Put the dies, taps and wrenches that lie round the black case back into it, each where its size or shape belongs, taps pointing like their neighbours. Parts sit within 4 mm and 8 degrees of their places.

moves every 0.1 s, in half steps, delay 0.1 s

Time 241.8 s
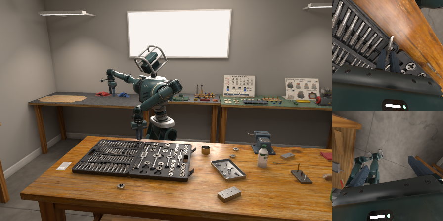C517 R364632813500600500454500589110e395603876 L445675645499600502595500532012e509579639

L487502480500536500500
L489504481500534500500
L490504484502532501500
L491502487502526501500
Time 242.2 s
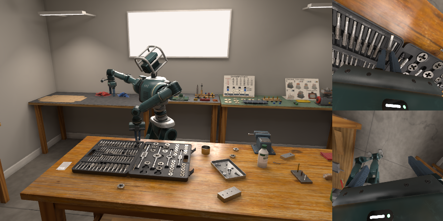C517 R364632813500600500454500589110e395603876 L443675641500600503600500505012e507581638

L492502489500522500500
L494506490498518499500
L494508490500514500500
L495510493
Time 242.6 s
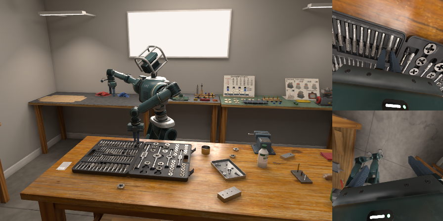C517 R364632813500600500454500589110e395603876 L441676638501600503599500486012e505583637

L497512496499502502500
L499508497
L500504500500500500500
hold
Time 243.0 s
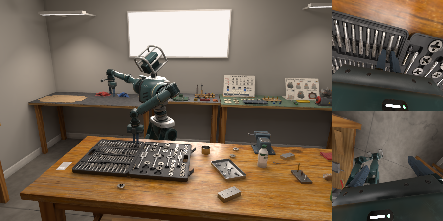C517 R364632813500600500454500589110e395603876 L440678637500600503599500484012e504583636

hold
hold
L501506498
L504514497
L504516497
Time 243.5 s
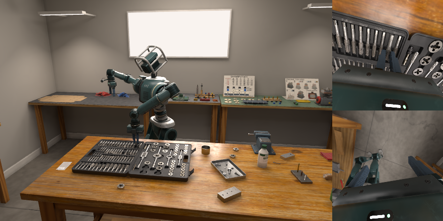C517 R364632813500600500454500589110e395603876 L440679637500600503599500484012e504583636

L501512498
L498508499
L500508500
hold
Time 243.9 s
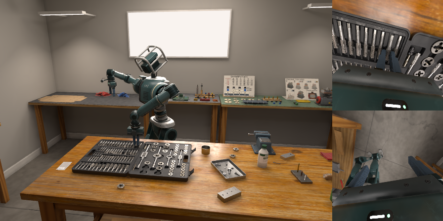C517 R364632813500600500454500589110e395603876 L441682637500600503599500484012e503584636

hold
hold
L500500500500500500510
L500500500500500500509
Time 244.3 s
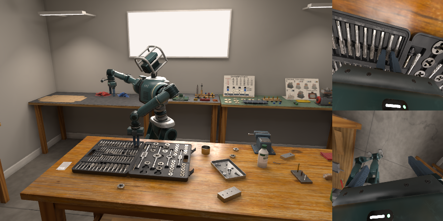C517 R364632813500600500454500589110e395603876 L441682637500600503599500484013e503585635

hold
hold
hold
L500498500
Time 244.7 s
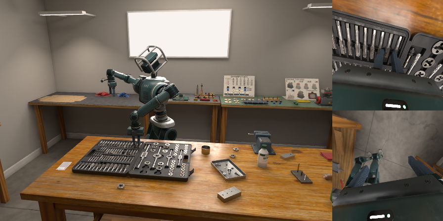C517 R364632813500600500454500589110e395603876 L441682637500600503599500484021e503585635

L500496500500500500479
L499496502
hold
L500500500
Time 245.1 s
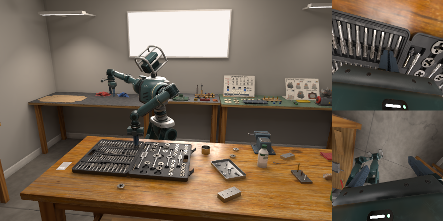C517 R364632813500600500454500589110e395603876 L441682637500600503599500484000e503584636

L500504500
L500508500
L500510500
L501510498
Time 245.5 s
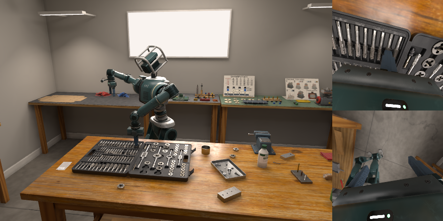C517 R364632813500600500454500589110e395603876 L441683637500600503599500484000e502585635

L501508498
hold
hold
L500500500
L500494500
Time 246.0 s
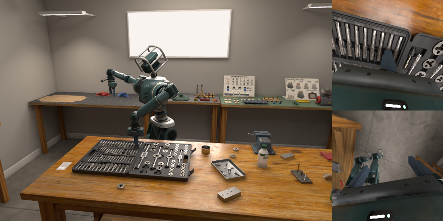C517 R364632813500600500454501589110e395603876 L441683637500600503599500484000e502585635

L500484500
L502476501
L500466500
L500458500500500500540
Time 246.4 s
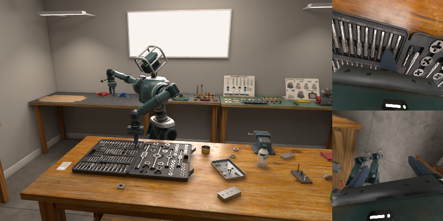C517 R364632813500600500454500589110e395603876 L441679637500600503599500484000e504584636

L500464500500500500540
L500476500500500500540e504484506
L500488500501500498540e501490503
L500496500501500498533e500498500
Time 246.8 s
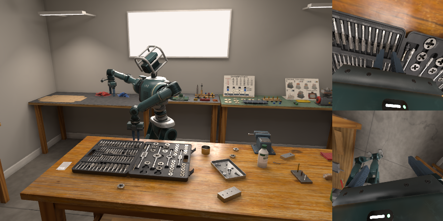C517 R364632813500600500454500589110e395603876 L441672637500600503599500484026e507581637

L500500500500500500500
hold
hold
B504500500
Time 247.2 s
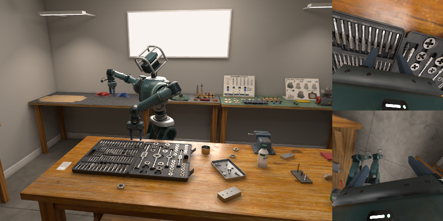C517 R364632813500600500454500589110e395603876 L441672637501600503599500484054e507581637

B515501500
B530501499
B544501499
B553502499
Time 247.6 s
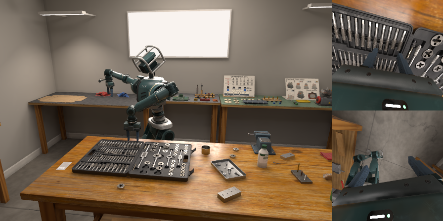C517 R357632809500600500454500589110e390603873 L433672633500600503599500484054e501581634

B556502499
B553502499
B544501499
B531501499
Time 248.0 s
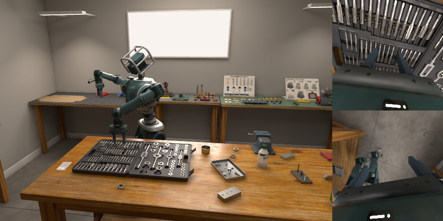C517 R336632797500600500454500589110e369603862 L412672621501600503599500484054e480581623

B515500499
hold
hold
hold
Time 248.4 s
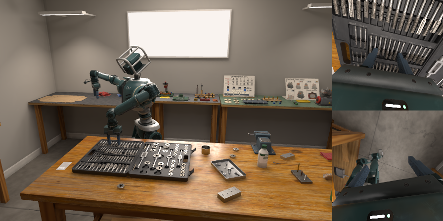C517 R331632795500600500455500589110e362603858 L406672618501600503599500483054e472581619

hold
hold
hold
L503490495500498500500
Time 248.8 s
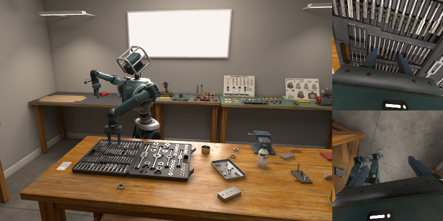C517 R331632795500600500455500589110e362603858 L407672619501600503599500483054e473581619

L503484486502496501500
L506484474504488500500
L511490465507480499500
L511494459510472498500
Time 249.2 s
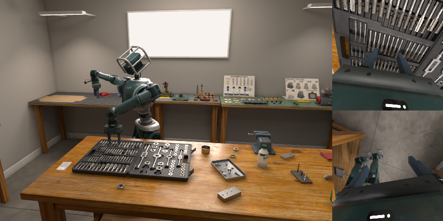C517 R331632795500600500455500589110e362603858 L408669614500600505599500490054e475582619

L510496456512468499500
L511498454513466502500
L511498454513464502500
L511498454513464502500
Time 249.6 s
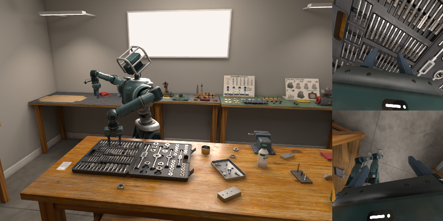C517 R331632795500600500455501589110e362603858 L411668604497599515598500518054e478587619

L511500454513466502500
L510500453512466504500
L511500454511464505500
L511500454511464505500
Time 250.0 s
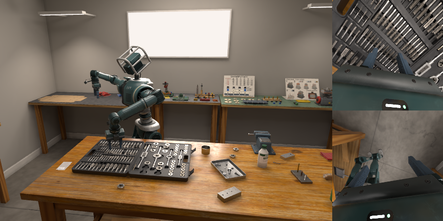C517 R331632795500600500455501589110e362603858 L413668595491597522592500540054e479590618

L511500454511466505500
L511502454510466507500
L510500453509464509500
L511500454509464509500
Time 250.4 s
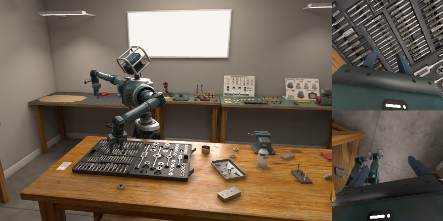C517 R331632795500600500455501589110e362603858 L416668583477594526575500566054e482596618

L511500454507466508500
L511500454507466508500
L510500453506466510500
L511500454508464511500
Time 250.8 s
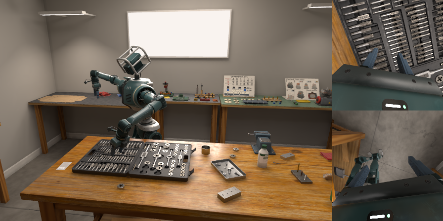C517 R331632795500600500455501589110e362603858 L418668575466591524558500581054e483599618

L511500454505464512500
L510500452504464511500
L510500453504466511500
L511502454505466512500e512534504
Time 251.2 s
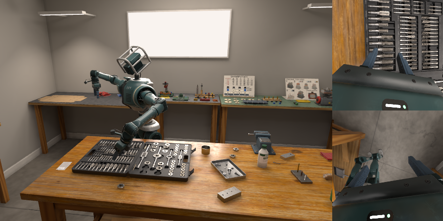C517 R331632795500600500455500589110e362603858 L421668565453587517534500594054e484604618

L510500453503466513500e514550507
L511502454503464513500e513542506
L512502453501464512500e510528507
L511500454500466513500
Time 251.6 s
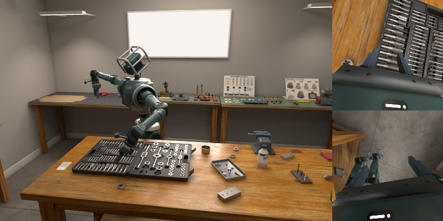C517 R331632795500600500455500589110e362603858 L423668555442581505508499600054e486612619

L510498453500466513500
L512502453498464513500
L510500453496464512500
L511502454496464512500
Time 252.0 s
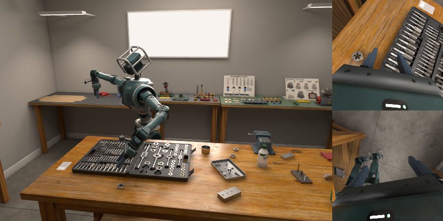C517 R331632795500600500455500589110e362603858 L426668545435575488482500598054e488617620

L510500453496464512500
L511502454496464512500
L511502454495466511500
L511506454493466510500
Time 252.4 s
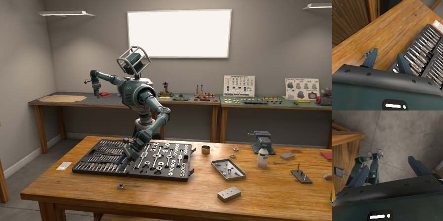C517 R331632795500600500455500589110e362603858 L428668535435569468456500590054e490621622

L511508454493466510500
L510510461493468510500
L509512464494470508500
L508516470495474506500
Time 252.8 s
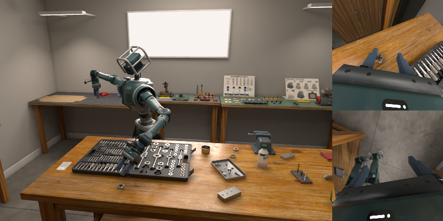C517 R331632795500600500455500589110e362603858 L431670526440562449436500576054e490623622

L505518476493478505500
L503522484494482504500
L502524492496486503500
L502520496499490502500
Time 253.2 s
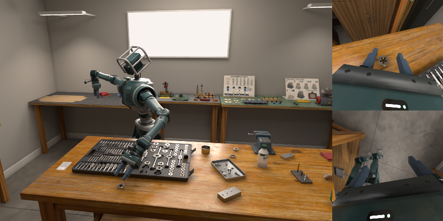C517 R331632795500600500455500589110e362603858 L432675521446557438425500566054e489623622

L500518500
L500510500
hold
hold
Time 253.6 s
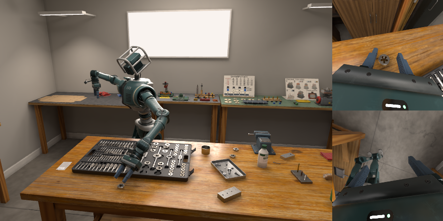C517 R331632795500600500455500589110e362603858 L432678521448557436422500563054e488625622

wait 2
L505514498497500501500
L508526497
L505528498
L501520498
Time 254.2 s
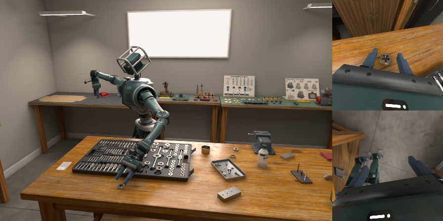C517 R331632795500600500455500589110e362603858 L433681521448556436422500563054e487629623

L500520500
L500516500
L500512500
hold
